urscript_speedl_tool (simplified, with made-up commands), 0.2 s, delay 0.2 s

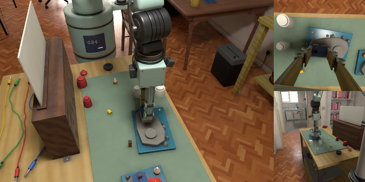R 34 602 527, -1 100 -1, 16 0 -99, 55. Camera 696, 0 69 72, 100 0 0

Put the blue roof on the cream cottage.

speedl(in_tool([0.000, 0.000, 0.000, 0.00, 0.00, 0.00]), a=5)
rq_move(158)
